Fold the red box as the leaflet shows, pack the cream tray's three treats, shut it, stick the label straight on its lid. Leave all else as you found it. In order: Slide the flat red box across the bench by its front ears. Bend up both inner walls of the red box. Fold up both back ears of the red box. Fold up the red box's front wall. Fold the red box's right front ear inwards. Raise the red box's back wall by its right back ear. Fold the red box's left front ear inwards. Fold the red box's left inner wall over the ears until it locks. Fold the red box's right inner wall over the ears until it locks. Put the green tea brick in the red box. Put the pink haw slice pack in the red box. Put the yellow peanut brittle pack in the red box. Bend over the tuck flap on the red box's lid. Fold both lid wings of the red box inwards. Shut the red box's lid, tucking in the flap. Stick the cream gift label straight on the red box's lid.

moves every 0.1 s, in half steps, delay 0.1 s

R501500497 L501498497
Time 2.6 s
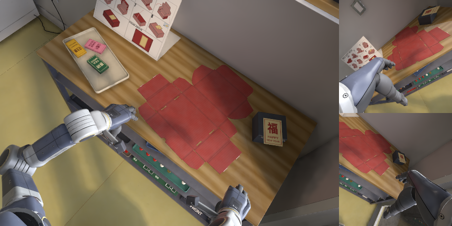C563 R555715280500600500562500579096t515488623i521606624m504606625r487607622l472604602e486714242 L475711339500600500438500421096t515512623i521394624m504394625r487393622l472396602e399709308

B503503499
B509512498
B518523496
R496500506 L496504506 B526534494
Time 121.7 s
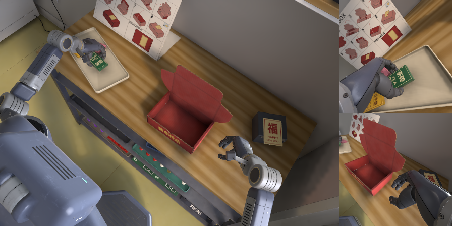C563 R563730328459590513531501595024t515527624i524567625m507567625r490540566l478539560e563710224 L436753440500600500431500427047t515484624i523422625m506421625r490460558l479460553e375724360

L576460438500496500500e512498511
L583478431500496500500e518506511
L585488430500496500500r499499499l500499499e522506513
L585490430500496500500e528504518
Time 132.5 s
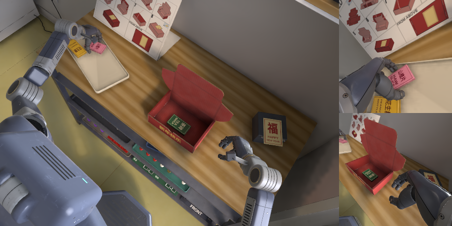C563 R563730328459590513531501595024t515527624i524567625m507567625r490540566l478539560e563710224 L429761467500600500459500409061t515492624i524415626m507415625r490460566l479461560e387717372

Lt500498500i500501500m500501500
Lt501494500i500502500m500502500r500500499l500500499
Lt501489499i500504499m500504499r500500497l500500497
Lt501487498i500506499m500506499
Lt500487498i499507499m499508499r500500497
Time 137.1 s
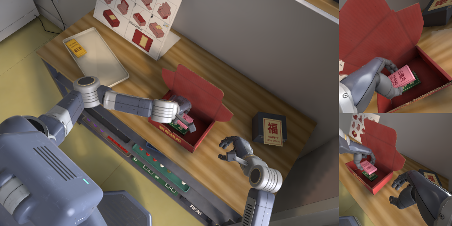C563 R563730328459590513531501595024t515527624i524567625m507567625r490540566l478539560e563710224 L527744368500600500440500420045t514483624i524422626m506422625r490457556l478458551e441715376

L501550504
L500556503t502487498
L498546501e489518494
L497534500e492512497
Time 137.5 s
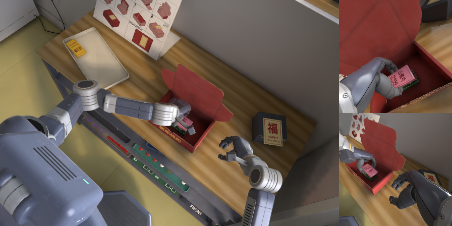C563 R563730328459590513531501595024t515527624i524567625m507567625r490540566l478539560e563710224 L528752368500600500440500420045t514483624i524422626m506422625r490457556l478458551e440720374

L497526500e493510495
L497514500e496506498
hold
hold
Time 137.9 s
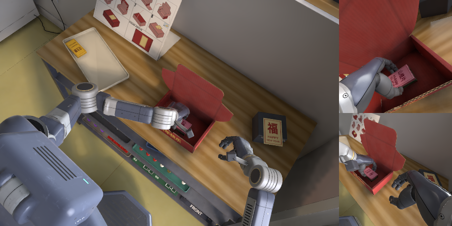C563 R563730328459590513531500595024t515527624i524567625m507567625r490540566l478539560e563710224 L528758368500600500440500420045t515483624i524422626m506422625r490457556l478458551e438722373

hold
Lt500490499i499505499m500506499
Lt500497500i500502500m500502500
Lt500501500i500499500m500499500
Lt500502500i500497500m500498500
Lt500503500i500496500m500496500
Lt500504500i500496500m500496500
Lt500505500i500496500m500495500r500502504l500502504
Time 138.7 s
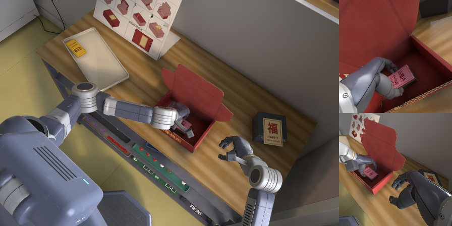C563 R563730328459590513531501595024t515527624i524567625m507567625r490540566l478539560e563710224 L527758368500600500440500420051t515486625i523420626m506420625r490457556l478458551e438722374

Lm500497500r500501503l500501503
Lr500502507l501502506
Lr500500504l500500503
Lr500500504l500500503
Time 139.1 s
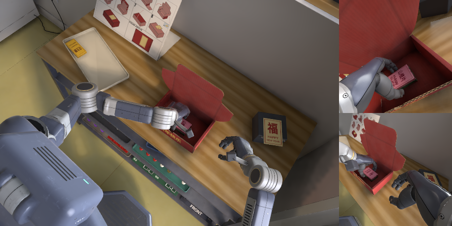C563 R563730328459590513531501595024t515527624i524567625m507567625r490540566l478539560e563710224 L527758368500600500440500420059t515490625i523416626m506416625r490458560l478460554e438722374

Lr500500502l500500502
Lr500500502
hold
Lr500500502l501500501
L497492497t500504500i500495500m500495500r500501501
L497452497r500501501l500501501
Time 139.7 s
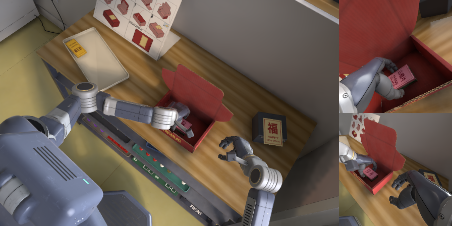C563 R563730328459590513531501595024t515527624i524567625m507567625r490540566l478539560e563710224 L527758368500600500440500420059t515491625i523416626m506416625r490459565l478460558e438722374

L492414499l500501501
L468414515m500499500e490464522
L442434534e457476527
L421464549e426498521
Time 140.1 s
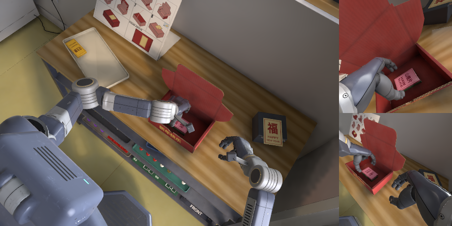C563 R563730328459590513531500595024t515527624i524567625m507567625r490540566l478539560e563710224 L525744369500600500440500420068t515494625i523411626m506411625r490460566l479461560e438716376

L410488558e408512513
R497498500 L407498561e400516504
L408500558e400516497
L409500560e403514488
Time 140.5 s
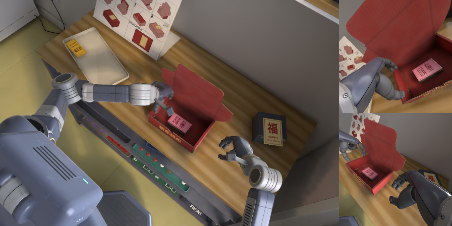C563 R563730328459590513531500595024t515527624i524567625m507567625r490540566l478539560e563710224 L507740382500600500440500420068t515495625i523411626m506411625r490460566l479461560e420718379

L412502563500502500500e408512482
L414502566500504500500e411510476
L414502569500504500500e418506473
L415500570500504500500e427504470
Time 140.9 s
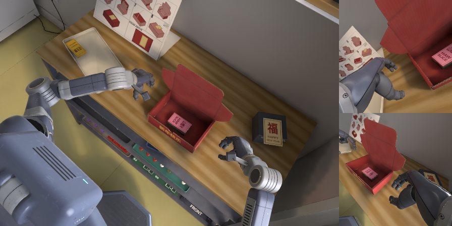C563 R563730328459590513532500595024t515527624i524567625m507567625r490540566l478539560e563710224 L487740395500600500439500421068t515495625i523411626m506411625r490460566l479461560e399720375

L417502572500504500500e438502471
L418502573500506500500e445500473
L417502572500506500500e452496475
L418500570501504502500
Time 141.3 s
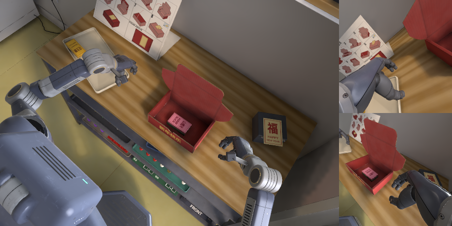C563 R563730328459590513532501595024t515527624i524567625m507567625r490540566l478539560e563710224 L469741411500600499436500423068t515495625i523411626m506411625r490460566l479461560e384721369

L418500570501504502500
L418502570500506500500
L418502570500506500500e478486493
L419502572502506499500e483480499
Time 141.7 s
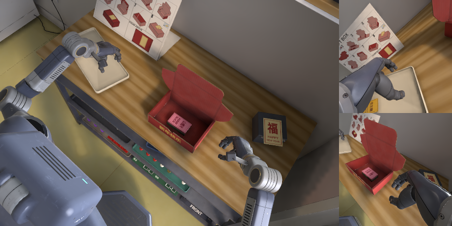C563 R563730328459590513531501595024t515527624i524567625m507567625r490540566l478539560e563710224 L451741427500600499433499426068t515495625i523411626m506411625r490460566l479461560e376720365

L417502572503506500500e490482503
L418502570501504502500e496480511
L420502569500504500500e502476517
L419500572500506500500e508470522
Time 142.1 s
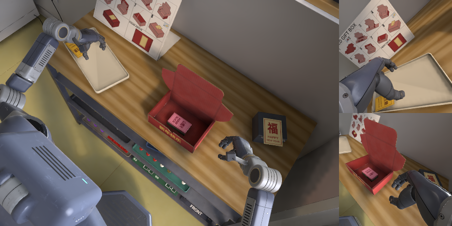C563 R563730328459590513532501595024t515527624i524567625m507567625r490540566l478539560e563710224 L433742443500600499430500428068t515495625i523411626m506411625r490460566l479461560e374716365

L421508568501506502500e514470525
L440540549
L462566530503502500500
L482550513
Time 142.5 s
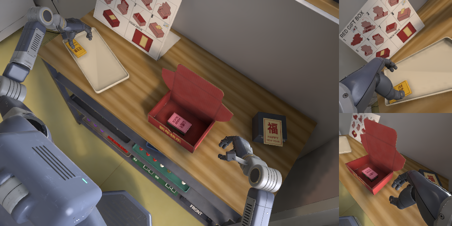C563 R563730328459590513532501595024t515527624i524567625m507567625r490540566l478539560e563710224 L417746458500600499428500431068t515495625i523411626m506411625r490460566l479461560e376711370

hold
hold
hold
hold
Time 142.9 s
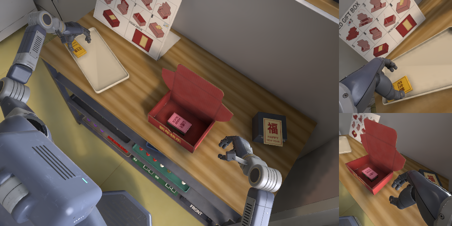C563 R563730328459590513531501595024t515527624i524567625m507567625r490540566l478539560e563710224 L415752460500600500427500432068t515495625i523411626m506411625r490460566l479461560e378713370

hold
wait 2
L502498496
hold
hold
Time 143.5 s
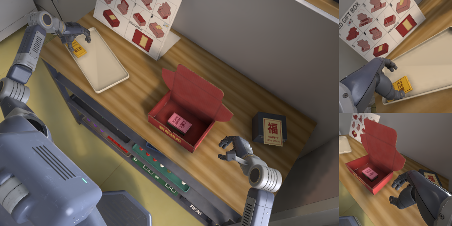C563 R563730328459590513531501595024t515527624i524567625m507567625r490540566l478539560e563710224 L415752460500600500427500431068t515495625i523411626m506411625r490460566l479461560e377713370

L499498498
L502506496500502500500
L504520489500504500500
L502528487500504500500
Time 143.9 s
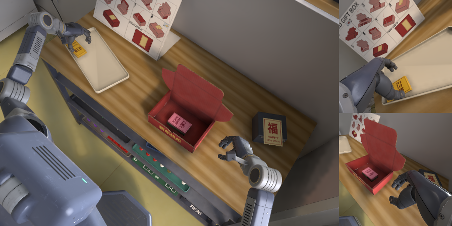C563 R563730328459590513531501595024t515527624i524567625m507567625r490540566l478539560e563710224 L416754459500600500427500432068t515495625i523411626m506411625r490460566l479461560e378714369

L501526492
L500524497
L500524497
L500516497
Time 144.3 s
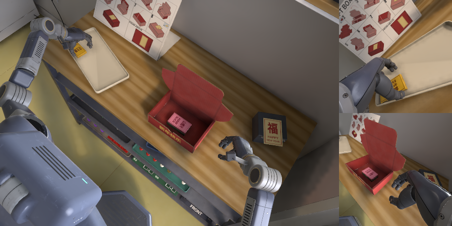C563 R563730328459590513531501595024t515527624i524567625m507567625r490540566l478539560e563710224 L416760458500600500426500433068t515494625i523411626m506411625r490460566l479461560e378717368

Lt501501500
L499502498
Lt500502500
Lt500502500
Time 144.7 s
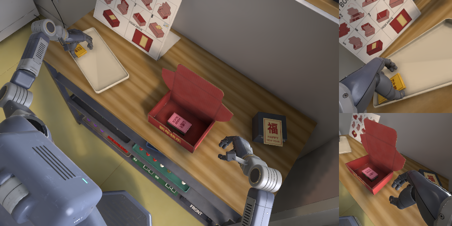C563 R563730328459590513532501595024t515527624i524567625m507567625r490540566l478539560e563710224 L416762458500600500426500433068t515494625i523411626m506411625r490460566l479461560e379718368

hold
hold
Lt500502499
Lt500494500i500507500m500508500
L496498495t500489500i500511500m500512500
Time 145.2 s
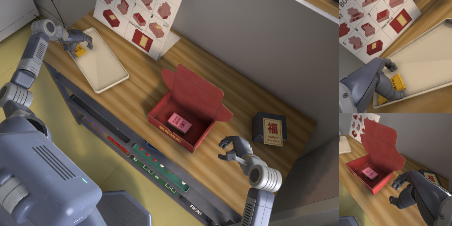C563 R563730328459590513531501595024t515527624i524567625m507567625r490540566l478539560e563710224 L416762458500600500426500433069t515495625i523411626m506411625r490460566l479461560e379718368

L495498494t500488500i500511500m500512500
Lt500489500m500505500
L499498496t500497500i500505500m500505500
L499498496i500502500m500502500
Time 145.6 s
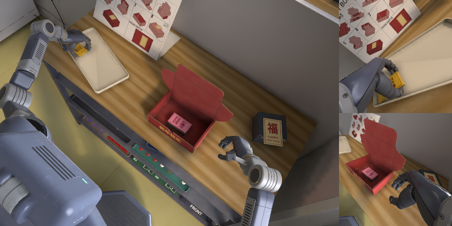C563 R563730328459590513531501595024t515527624i524567625m507567625r490540566l478539560e563710224 L415762457500600500426500433048t515485624i524421626m506423625r490460566l479461560e378718367

Lt500493499i500505499m500505499r500500498l500499498
Lt501486498i499506499m500506498r500500497l501500497
Ll501499497
L499484498t501485498i499509499m500508498r500500497l501499497
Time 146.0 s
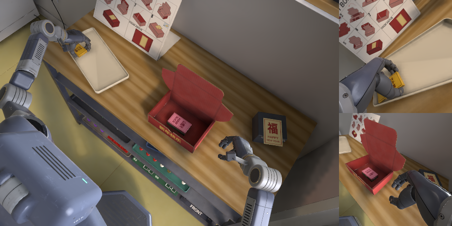C563 R563730328459590513531501595024t515527624i524567625m507567625r490540566l478539560e563710224 L415762457500600500426500433046t515485624i524423625m506424625r490460564l479461558e378718367

L499456498r500500497e491478508
L505434493l500500498e488472508
L517432483t501485498r500500497l500500498e487478503
L536444469500498500500e488492495
